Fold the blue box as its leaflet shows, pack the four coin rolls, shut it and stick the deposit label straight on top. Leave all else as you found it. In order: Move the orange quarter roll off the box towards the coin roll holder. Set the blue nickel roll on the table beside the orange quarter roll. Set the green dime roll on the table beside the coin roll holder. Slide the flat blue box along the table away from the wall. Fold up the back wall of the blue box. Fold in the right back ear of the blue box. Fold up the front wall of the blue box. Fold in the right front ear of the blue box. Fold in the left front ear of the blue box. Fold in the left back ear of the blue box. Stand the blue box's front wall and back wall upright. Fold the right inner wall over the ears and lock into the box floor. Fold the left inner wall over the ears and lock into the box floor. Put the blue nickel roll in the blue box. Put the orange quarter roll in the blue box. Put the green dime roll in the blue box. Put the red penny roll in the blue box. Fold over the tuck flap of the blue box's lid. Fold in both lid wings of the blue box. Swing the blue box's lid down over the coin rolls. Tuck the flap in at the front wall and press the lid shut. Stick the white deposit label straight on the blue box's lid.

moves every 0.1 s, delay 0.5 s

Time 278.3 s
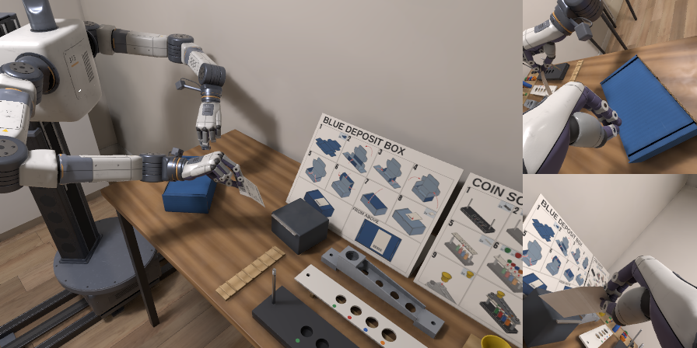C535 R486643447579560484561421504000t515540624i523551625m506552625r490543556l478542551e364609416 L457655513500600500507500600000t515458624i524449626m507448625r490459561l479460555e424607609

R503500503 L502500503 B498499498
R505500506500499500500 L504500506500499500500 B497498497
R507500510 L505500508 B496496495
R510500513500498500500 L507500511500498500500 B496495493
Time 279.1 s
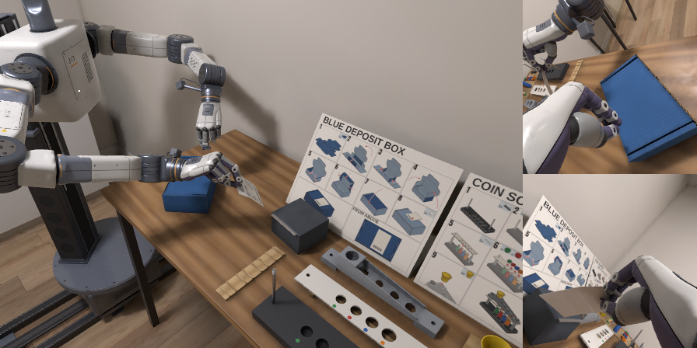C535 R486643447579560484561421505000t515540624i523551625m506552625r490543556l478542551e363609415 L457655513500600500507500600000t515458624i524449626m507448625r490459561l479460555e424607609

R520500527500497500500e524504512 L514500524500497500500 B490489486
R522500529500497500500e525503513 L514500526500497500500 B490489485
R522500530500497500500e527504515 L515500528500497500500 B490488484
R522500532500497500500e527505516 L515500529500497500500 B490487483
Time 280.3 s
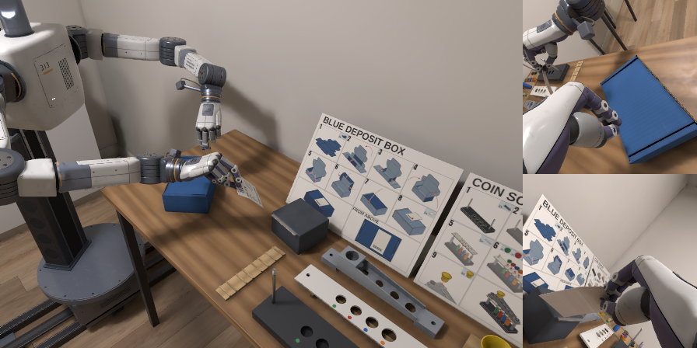C535 R485643446578560484561421505000t515540624i523551625m506552625r490543556l478542551e362615412 L456655512500600500507500600000t515458624i524449626m507448625r490459561l479460555e417609604

R514500522500498500500 L509500520500498500500 B493490489
R512499520500498500500 L509500519500497500500 B495492490
R512500517500498500500 L508500516 B496493491
R510501514 L507501512 B496494493
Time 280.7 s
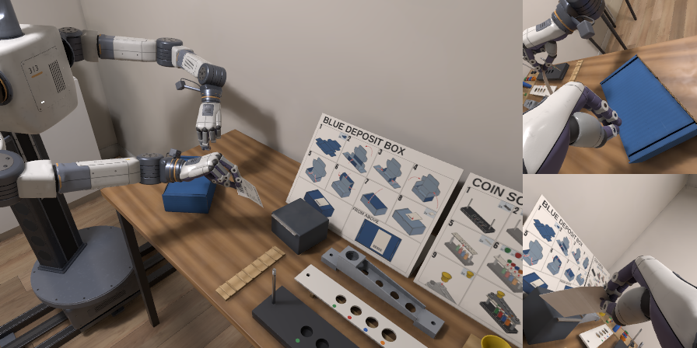C535 R485643446579560484561421504000t515540624i523551625m506552625r490543556l478542551e362616413 L457655512500600500507500600000t515458624i524449626m507448625r490459561l479460555e414609602

R507501510500499500500 L504500509500499500500 B497496495
R503499506 L501500505 B499497497
L501499503
L502501501
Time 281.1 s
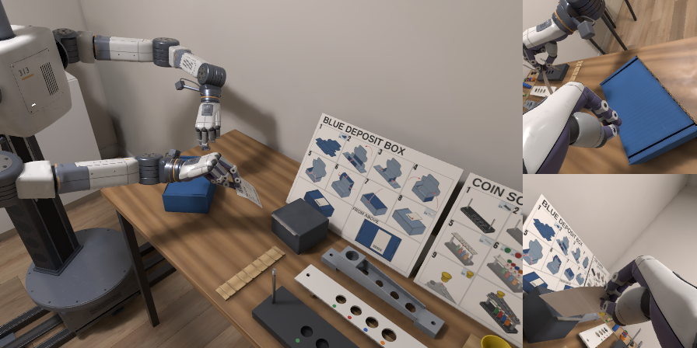C535 R485643446578560484561421504000t515540624i523551625m506552625r490543556l478542551e361617413 L457655512500600500507500600000t515458624i524449626m507448625r490459561l479460555e412608600

hold
hold
hold
hold
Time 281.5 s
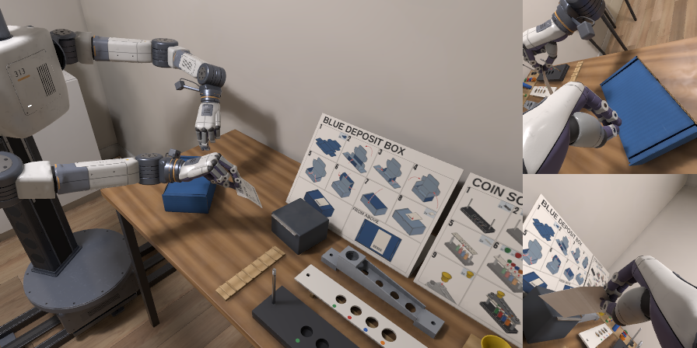C535 R485643446578560484561421504000t515540624i523551625m506552625r490543556l478542551e361617413 L457655512500600500507500600000t515458624i524449626m507448625r490459561l479460555e412608599

hold
hold
hold
R484499519497504502500
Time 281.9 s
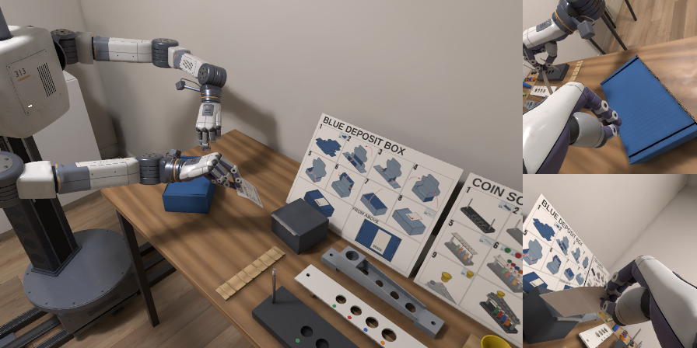C535 R485643446578560484561421504000t515540624i523551625m506552625r490543556l478542551e361617414 L457655512500600500507500600000t515458624i524449626m507448625r490459561l479460555e412608600

R468499538494508505500
R460499549492510506500e508494506 L500500500
R460498549491510507500e514495513
R460499549491510507500e518497519
R459500549492511507500e521502526
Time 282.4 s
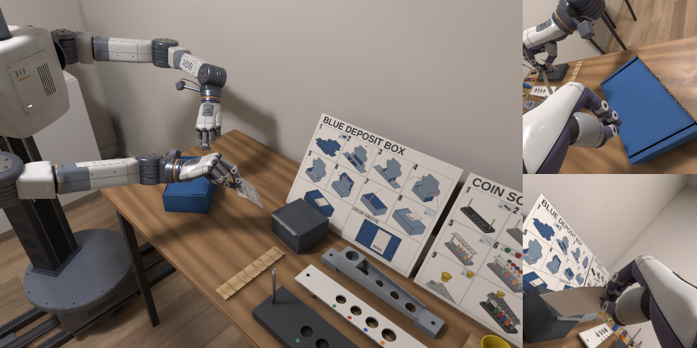C535 R485643446578560483561421504000t515540624i523551625m506552625r490543556l478542551e361617413 L457655512500600500507500600000t515458624i524449626m507448625r490459561l479460555e411608600

R459500549492511507500t498507497i499494498m500497499e523505532
R459499549492510507500e524507538
R459499550492510507500e525506544
R461499546492510506500e524505547
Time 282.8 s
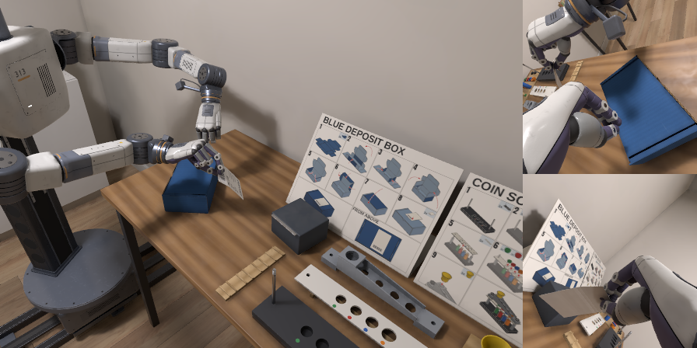C535 R469643464570563467568427504000t515540624i523551625m506552625r490543556l478542551e365616418 L457655512500600500507500600000t515458624i524449626m507448625r490459561l479460555e412608599

R475499530494507504500
R489500513
hold
hold
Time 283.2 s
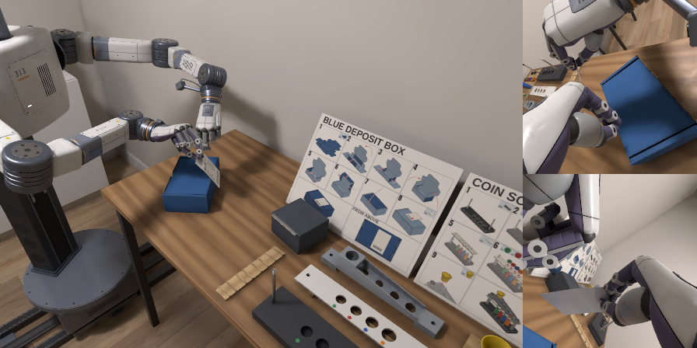C535 R452643483558564450575433501000t514540623i523550625m506552625r490543556l478542551e374618432 L457655512500600500507500600000t515458624i524449626m507448625r490459561l479460555e412608599

hold
R502509501501504500500t500509497m500495498
R504517501501507500500
R504520501501506500500
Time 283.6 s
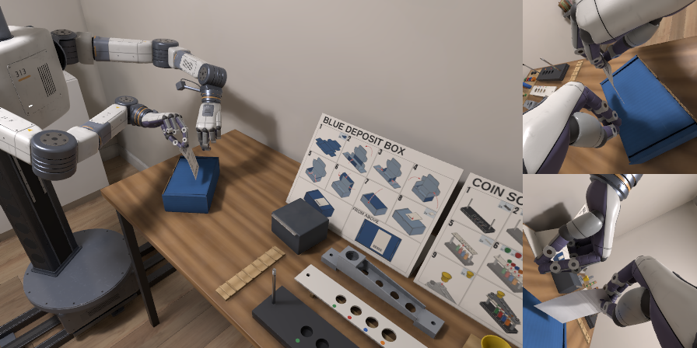C535 R443642493551563442577437500000t514539623i523550625m506552625r490543556l478542551e378619440 L457655512500600500507500600000t515458624i524449626m507448625r490459561l479460555e412608599

R501517501
R496516500
R492517500m499496498
R490517500t501510497e497507499
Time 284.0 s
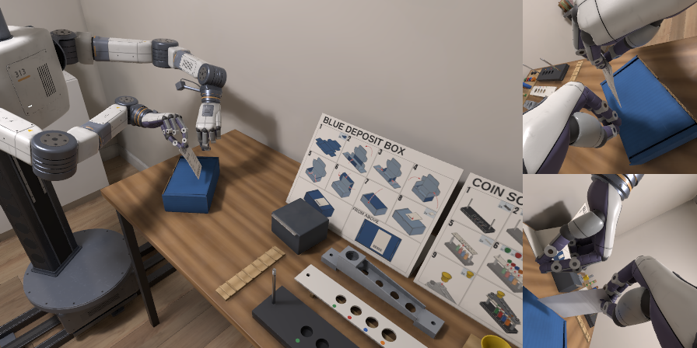C535 R443645493549564441578437496000t514539623i523550625m507552625r490543556l478542551e378621443 L457655512500600500507500600000t515458624i524449626m507448625r490459561l479460555e412608599

R489517501m499496498e497506500 L500501498
R490519501m499495498 L498507485
R491520501 L497514471
R494521500 L496519462500499500500
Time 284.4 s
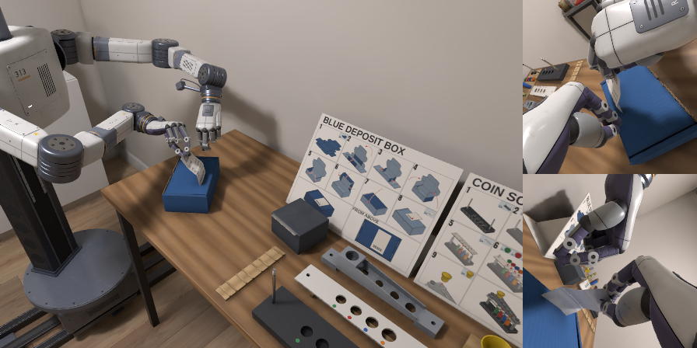C535 R443652493547564439577437493000t513539624i523550625m507552625r490543556l478542551e377626444 L457655512500600500507500600000t515458624i524449626m507448625r490459561l479460555e412608599

R496520500 L496520462
R498513500 L496521466
Rt502510497 L498522473
L499521484
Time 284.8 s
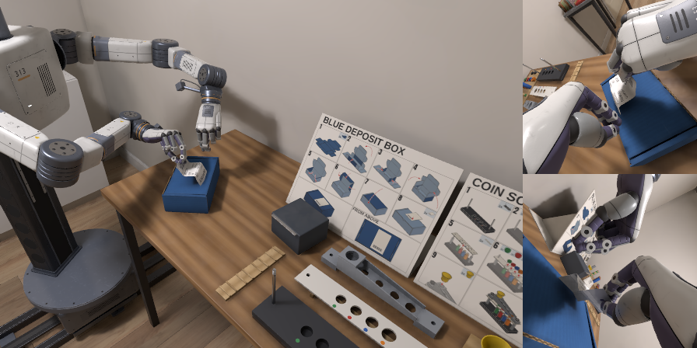C535 R438659493547564439577437494000t513539624i523550625m506552626r490543556l478542551e376629444 L456657508500600500507500600000t515458624i524449626m507448625r490459561l479460555e412610595

L499518493e499507492
L500510499e500501499
Lt501494498e500501500
Lt502490497i499505498m499504499r500500499l500499499
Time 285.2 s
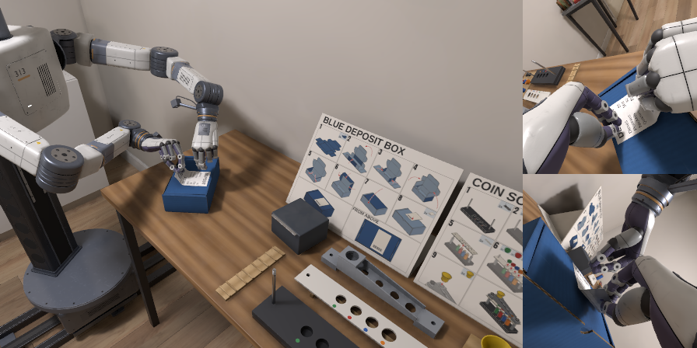C535 R437666493547564439577437493000t513539624i523550625m506551626r490543556l478542551e375632445 L455667492500600500506500600000t515458624i524449626m507448625r490459561l479460555e413614582

Lt502489496i498506497m499504498r500499497l500499498
hold
Ll500499498
Li499505498r500499498l500499498
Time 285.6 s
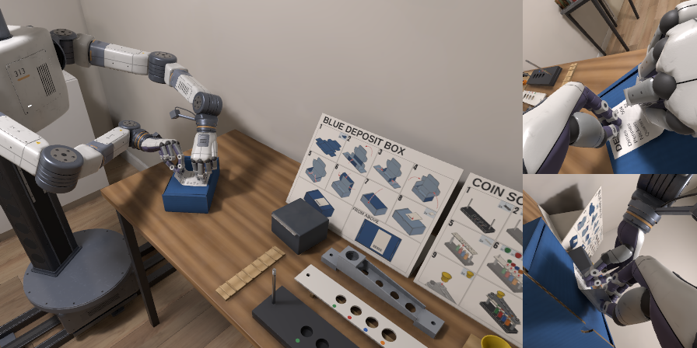C535 R437665493547564439577437493000t514539624i523550625m506551626r490543556l478542551e375632445 L455670490500600500506500600000t514458624i524450626m507448625r490459561l479460555e412615580

R502501499
Lr499499498
R502501499 Ll500500499
Rt503510496
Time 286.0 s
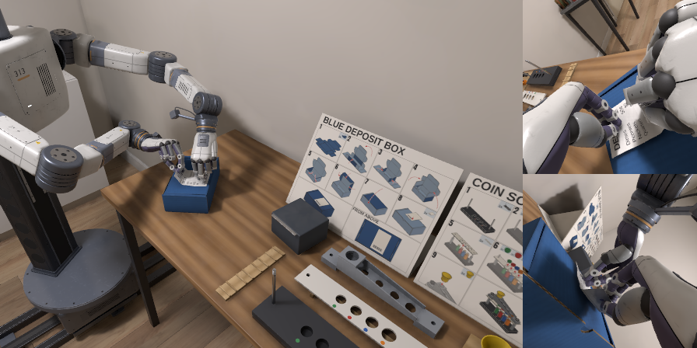C535 R437666493547564439577437493000t514539624i523550625m506551626r490543556l478542551e375632445 L455670491500600500506500600000t515457624i523450625m506449624r490458558l478459553e412615580

hold
hold
L500499499
L498493501
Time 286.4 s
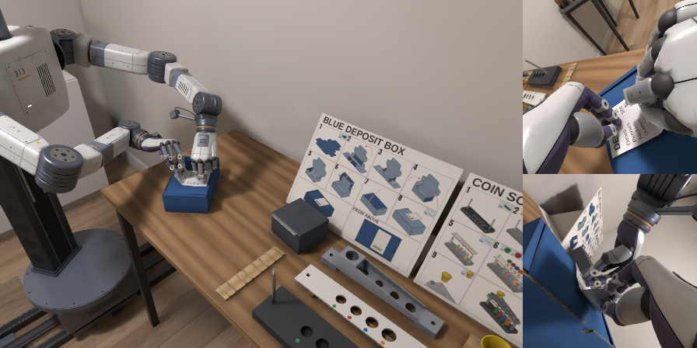C535 R437666493547564439577437493000t514539624i523550625m506551626r490543556l478542551e375632445 L455670491500600500506500600000t515457624i524450625m506449624r490457556l478458552e412615580

L488493510
L478498520
L480507518
Rt502508498i499497499m500496498 L490512509
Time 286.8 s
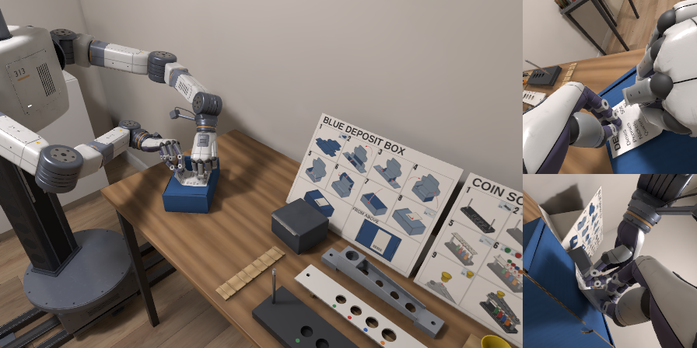C535 R437666493547564439577437493000t514539623i523550625m506551626r490543556l478542551e375632445 L455670491500600500506500600000t515457624i524450625m506449624r489457556l478458551e412615580

Rt501503499i500499499m500499499 L498510502
Rt500499500i500501500m500501500 L500507501
Rt499497500i500504500m500503500
Rt499495499i501506500m500505500
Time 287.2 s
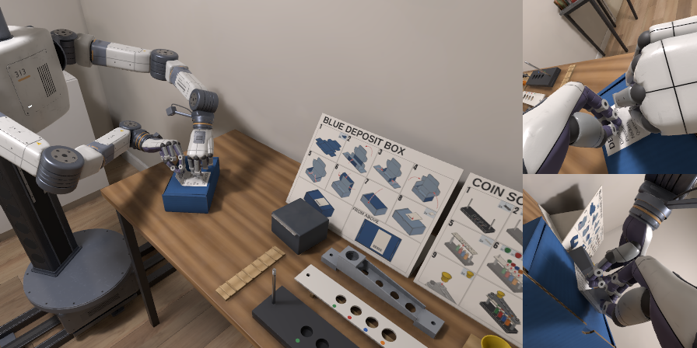C535 R437666493547564439577437493000t514539623i523549625m506551626r490543556l478542551e375632445 L449669495500600500506500600000t515456624i524450625m506449624r489457556l478458551e412615590

Rt499490500i500513501m500512500r500498504l500498504
Rt500489500r500499504l500499503
Rt500490500m500508500r500498507l501498506
Ri500504500m500508501l501500503
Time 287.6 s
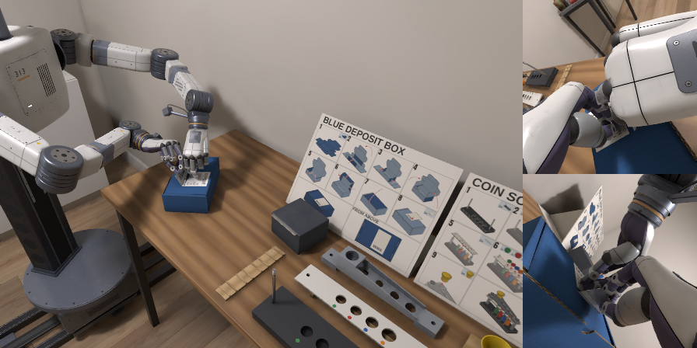C535 R437666493547564439577437493000t515536624i523550625m506552626r490543556l478542551e375632445 L448670496500600499506501600000t515456624i524450625m506448624r489457556l478458551e412616591

Rt500497500i501504500m501508501r500500504l500500503
Rt500499500m501508502r500500502l500500502
R500500501i501504501m501509502r500500502
R499501501t500501500m501509502
